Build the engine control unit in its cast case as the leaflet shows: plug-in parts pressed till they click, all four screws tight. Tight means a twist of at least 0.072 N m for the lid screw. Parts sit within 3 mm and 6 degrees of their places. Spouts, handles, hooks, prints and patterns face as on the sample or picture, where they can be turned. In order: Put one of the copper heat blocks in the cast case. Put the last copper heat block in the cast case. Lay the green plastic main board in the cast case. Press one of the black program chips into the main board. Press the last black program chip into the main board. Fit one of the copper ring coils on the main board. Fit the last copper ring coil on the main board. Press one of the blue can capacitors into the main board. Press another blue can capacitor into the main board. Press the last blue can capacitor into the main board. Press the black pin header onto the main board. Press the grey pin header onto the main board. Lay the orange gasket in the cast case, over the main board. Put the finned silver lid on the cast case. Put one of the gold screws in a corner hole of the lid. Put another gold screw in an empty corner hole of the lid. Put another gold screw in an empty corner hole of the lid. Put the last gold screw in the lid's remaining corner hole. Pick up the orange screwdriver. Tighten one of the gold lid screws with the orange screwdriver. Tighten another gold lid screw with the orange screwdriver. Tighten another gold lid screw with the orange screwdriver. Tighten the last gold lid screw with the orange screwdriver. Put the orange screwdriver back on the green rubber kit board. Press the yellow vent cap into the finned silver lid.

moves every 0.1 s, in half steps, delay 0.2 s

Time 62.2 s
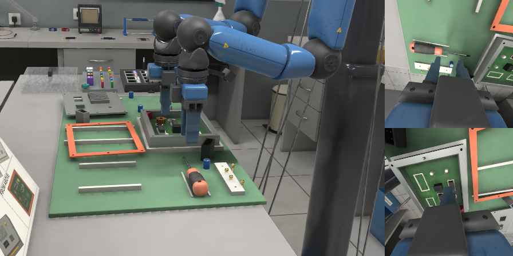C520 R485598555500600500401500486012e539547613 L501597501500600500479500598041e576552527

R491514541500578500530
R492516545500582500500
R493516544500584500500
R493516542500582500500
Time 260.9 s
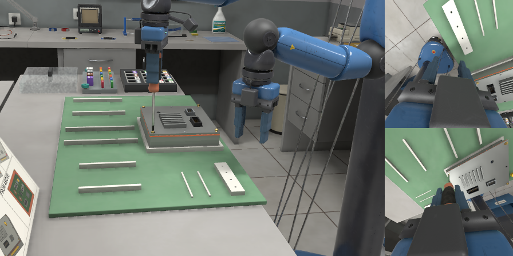C520 R479572533500600500488500599030e536512589 L537596506500600500412500547050e610552535

R500500500500386500500
R500500500500386500500
R500498500500384500500
R500500500500386500500
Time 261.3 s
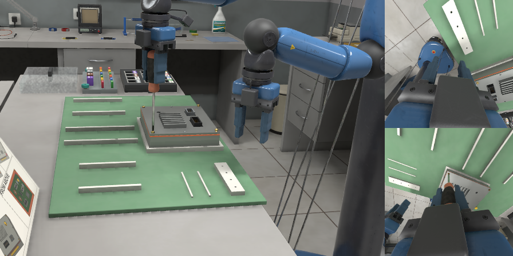C520 R478572533500600500416500555030e536512589 L537596506500600500412500547050e610552535

R502502501499386502500
R502504501499386502500
R502506501500386500500
R501504498500386500500
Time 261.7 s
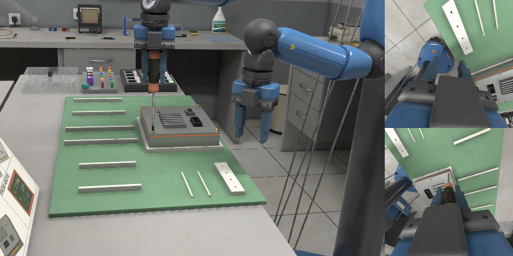C520 R479573533500600500404500471030e536513589 L537596506500600500412500547050e610552535

R501508498500392500500
R500510500500432500500
R500508500500484500500
R500508500500546500500
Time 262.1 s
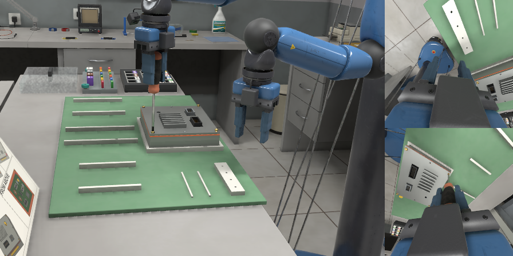C520 R479573532500600500455500411030e536512588 L537596506500600500412500547050e610552535

R500510500500594500500
R500510500498614499500
R499510502498618499500
R499510502498618499500
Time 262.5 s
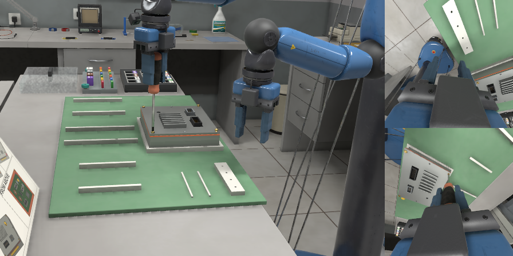C520 R478573532500600500416500446030e535512588 L537596506500600500412500547050e610552535

R500510500500618500500
R500510500500618500500
R500510500500618500500
R499510502498618499500
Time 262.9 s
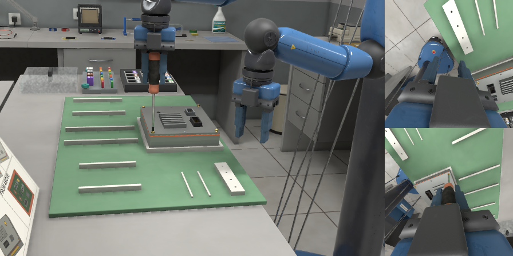C520 R478573532500600500402500520030e535512588 L537596506500600500412500547050e610552535

R501510502498618499500
R502510501498618499500
R502510501500618500500
R500510500500618500500
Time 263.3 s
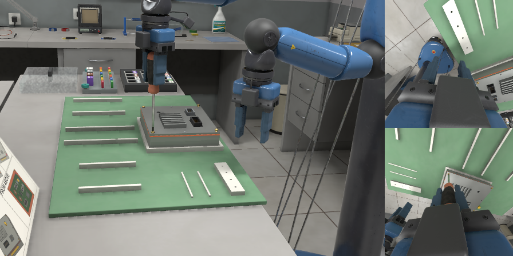C520 R478573533500600500452500588030e536512588 L537596506500600500412500547050e610552535

R500510500498618499500
R500510500498618499500
R500510500498620499500
R502510501498620499500
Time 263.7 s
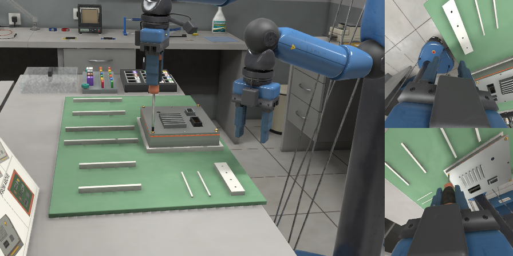C520 R479573533499600500547500588030e536512588 L537596506500600500412500547050e610552535

R502510501498618499500
R500510500500618500500
R500510500500618500500
R500510500498618499500
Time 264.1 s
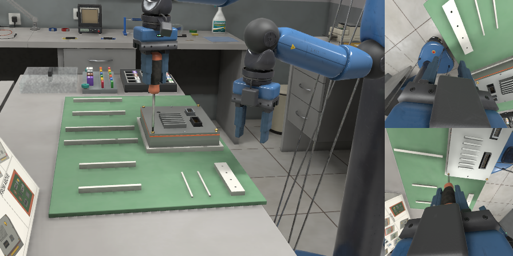C520 R479573533500600500595500530030e536512588 L537596506500600500412500547050e610552535

R500510500498610499500
R500510500500570500500
hold
hold
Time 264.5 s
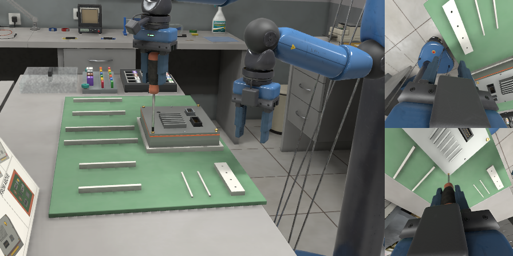C520 R479573533500600500588500452030e536512588 L537596506500600500412500547050e610552535

hold
R502502501498498499500
R502494501498486499500
R500494500500448500500
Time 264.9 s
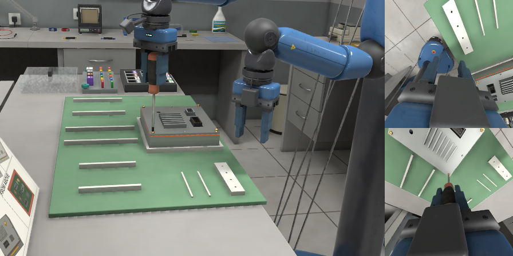C520 R479573533500600500586501449030e536512588 L537596506500600500412500547050e610552535

R500494500500408500500
R502496501500390500500
R501498502500386500500
R501498502500386500500
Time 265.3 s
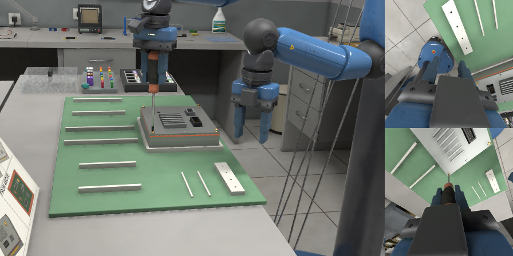C520 R479572532500600500600500495030e536513589 L537596506500600500412500547050e610552535

R499498502500386500500
R498500499500386500500
R498500499500384500500
R500498500500384500500
